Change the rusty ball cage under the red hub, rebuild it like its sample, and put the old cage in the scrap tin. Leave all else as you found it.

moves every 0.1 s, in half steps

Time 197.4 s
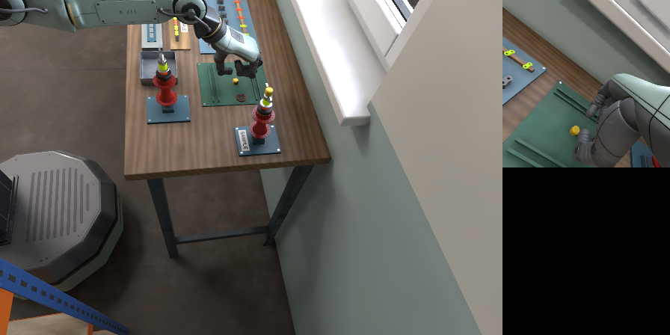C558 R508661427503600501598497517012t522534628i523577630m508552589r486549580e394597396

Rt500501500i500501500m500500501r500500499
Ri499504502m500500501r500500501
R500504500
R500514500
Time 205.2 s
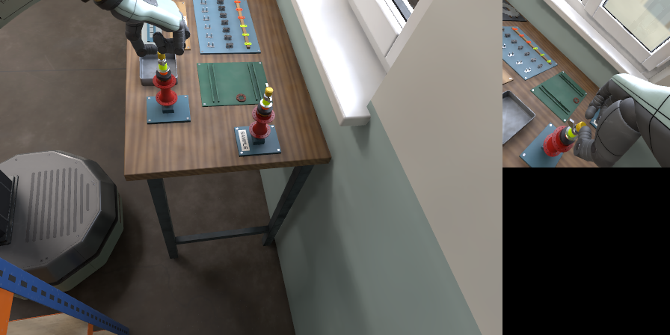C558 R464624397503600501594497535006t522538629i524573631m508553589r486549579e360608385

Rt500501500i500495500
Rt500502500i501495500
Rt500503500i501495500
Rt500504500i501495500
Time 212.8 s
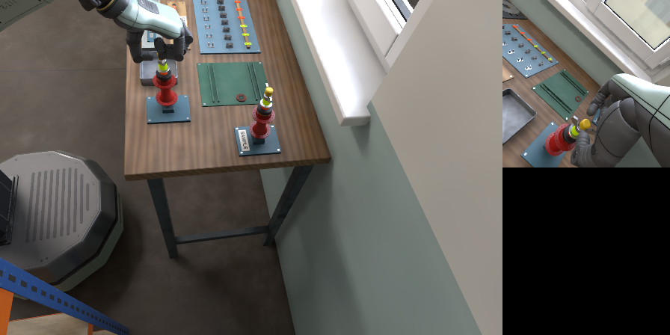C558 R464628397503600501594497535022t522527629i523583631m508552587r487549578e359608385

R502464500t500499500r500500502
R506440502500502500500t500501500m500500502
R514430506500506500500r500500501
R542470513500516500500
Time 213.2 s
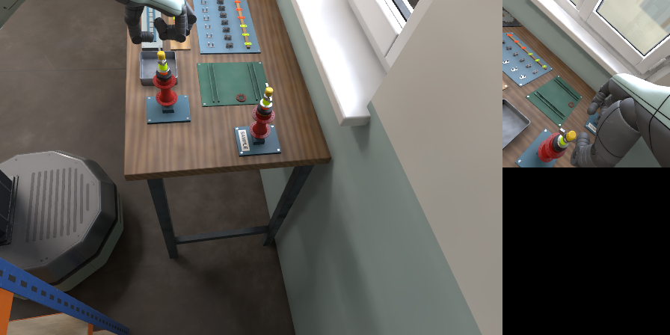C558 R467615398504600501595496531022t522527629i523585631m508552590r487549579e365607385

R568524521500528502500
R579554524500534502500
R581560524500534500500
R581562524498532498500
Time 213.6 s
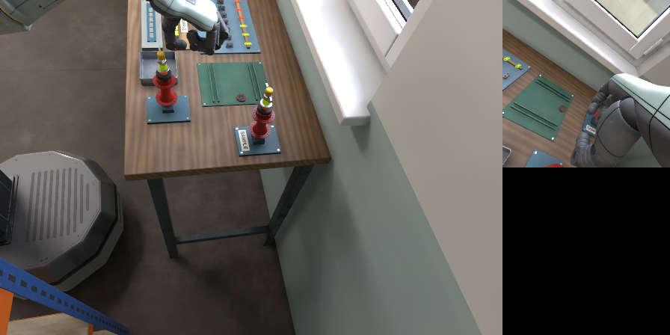C558 R484626403502600501600498507022t522527629i523585631m508552590r487549579e374605388

R579562524498534498500
R579562524500534498500
R579560524500532498500
R575558524500532498500
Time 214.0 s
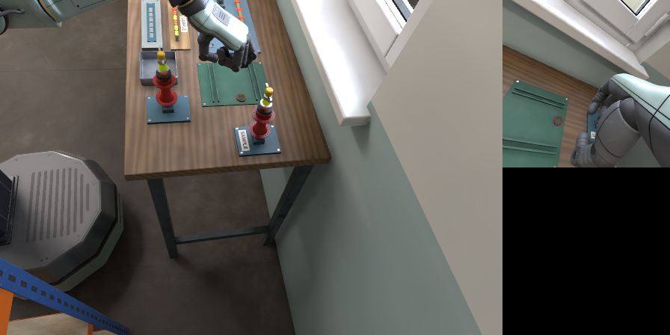C558 R501639409501600500598499482022t522527629i523585631m508552590r487549580e386601392

R571556522500530498500
R556568517498524498500
R538582513498518496500
R520578506
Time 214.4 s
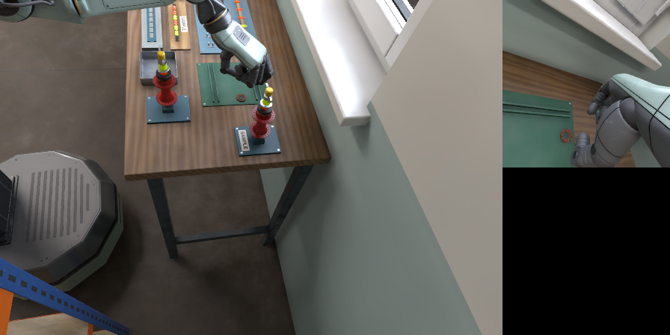C558 R512654412501600499594498466022t522527629i523585631m508552590r487549580e397595398

R506562502500502498500
R498538500
hold
hold
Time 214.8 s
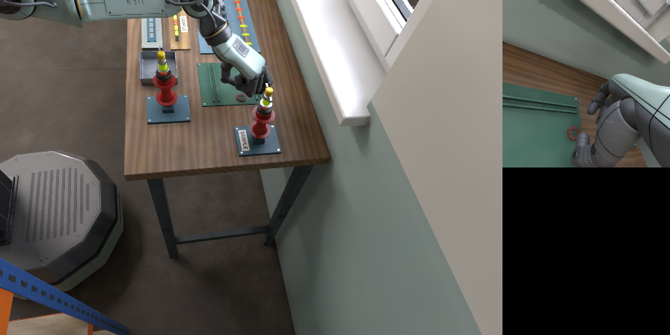C558 R513661412502600499594498466022t522527629i523585631m508552590r487549580e398594398

R498514500
R496526502
R496536502
R498540500
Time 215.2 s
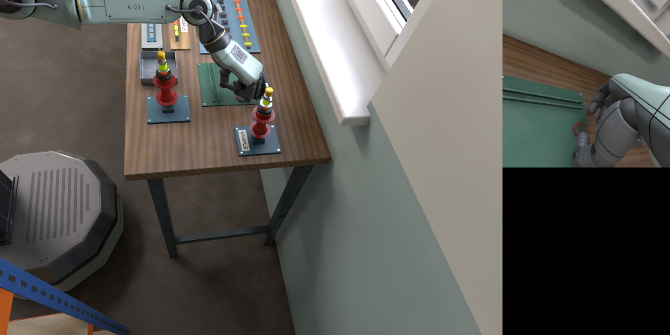C558 R512667413502600499594498466022t522527629i523585631m508552590r487549580e399594398

R500534500
R500522500
hold
R500502500
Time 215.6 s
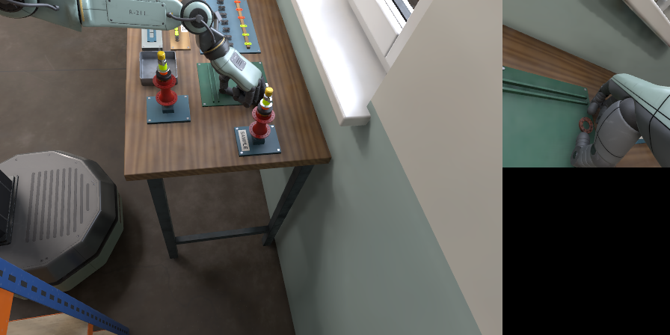C558 R512671413502600499594498466022t522527629i523585631m508552590r487549580e400594399

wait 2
Rt500502500i500498500
Rt500505500i500494500
Rt500508500i501491500
Rt500510500i501495500
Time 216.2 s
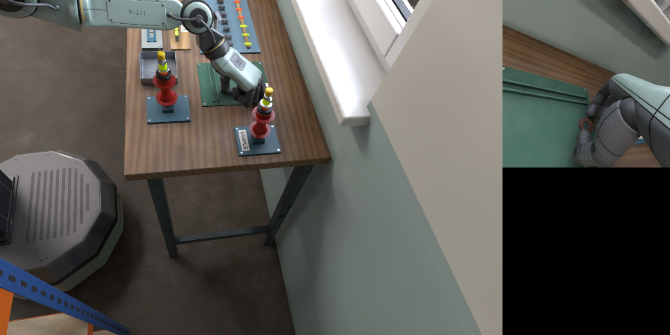C558 R512671413502600499594498466013t522533629i523578631m508552590r487549580e400594399

Ri501495500
Rt500496499i500498499
Rt501496499i501495498m500500497r500500498
Rm500499496r500500496
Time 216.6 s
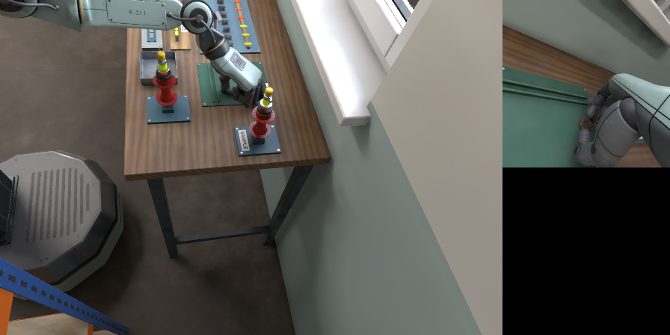C558 R512671413502600499594498466012t522532628i524575630m508552588r487549578e400594399

R500498500t500502499i500496499m500500496
R500482500t500503499m500500496r500500497
R496468502500502500500t500504499i500497499m500500497r500501497
R472460509500504500500t500504499i501495499m500500497r500501497
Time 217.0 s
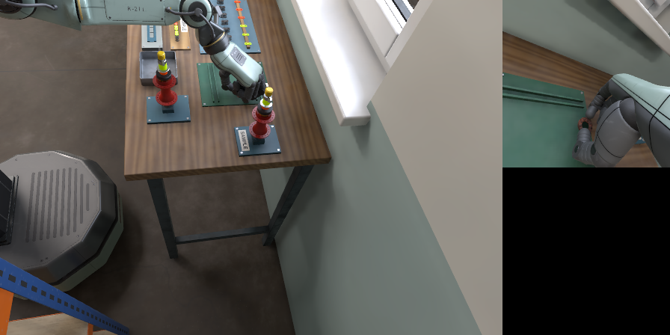C558 R511666413502600499594497465010t523534629i524575631m508552583r487549574e398594398

R444462517498508500500t500504498i501494498m500500497r500501497
R420472524496510498500t499505498i501492497m500500497r500501497
R411484528494512498500t500505498m500500497r500501497
R405490528494514500500m500500497r500501497
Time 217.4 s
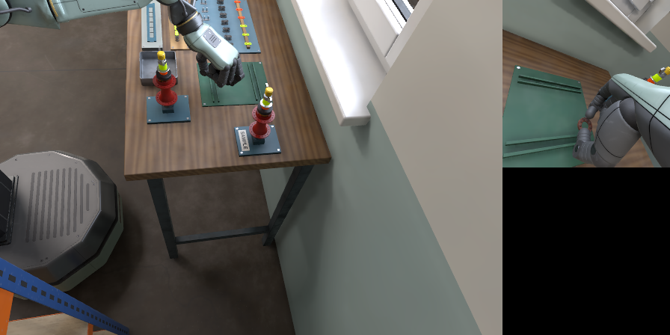C558 R494660418504600496591495458010t523534630i524574631m508552579r486551570e384601398

R405492530494514500500
R405492530496512500500m500501498r500501498
R405490528496512500500
R405490528494514500500
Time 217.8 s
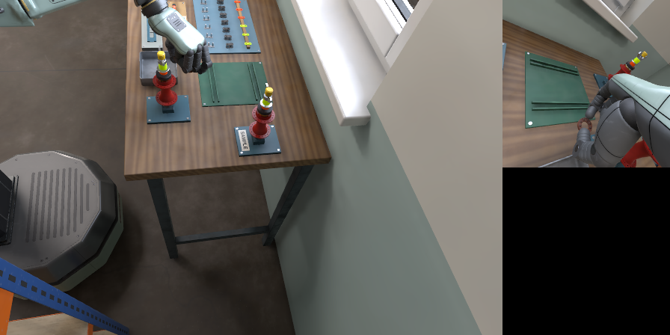C558 R473658424505600492586492450011t523534630i524574631m508553577r486552568e369606397

R405492530494514500500m500501499
R407498530496514502500
R417504526496512502500
R448520515
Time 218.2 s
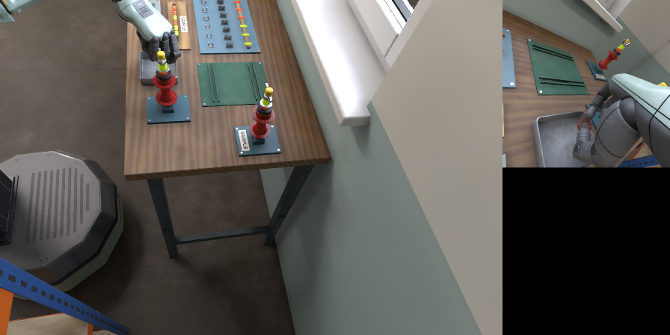C558 R454658429505599489581489442011t523534630i524574631m508554576r486552567e359608395

R480534506
R498526500500502502500
hold
hold
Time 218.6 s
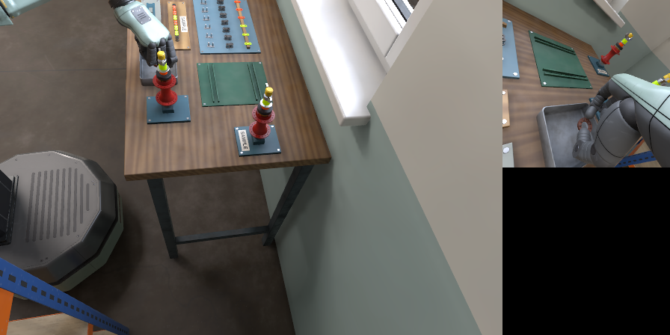C558 R453662429504599488580490442011t523534630i524574631m508554576r486552567e358608394

hold
R498510504
R498520506
R500528504
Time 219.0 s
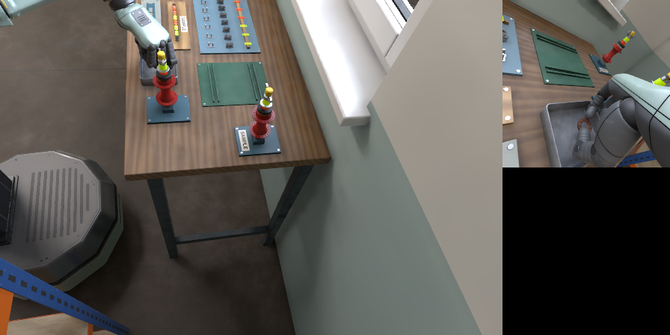C558 R453665430504599488581490442011t523534630i524574631m508554576r486552567e358608395

R500532500
R500526500
R500516500
R500508500t499506497
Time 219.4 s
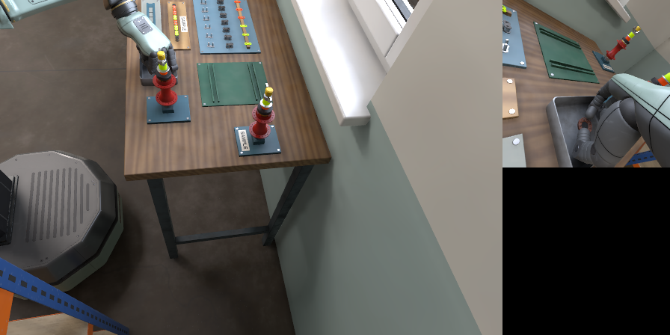C558 R453670430504599488580490442011t523534630i524574631m508554576r486552567e359608395

hold
hold
Rt500503498i501496498
Rt501500500i500499500
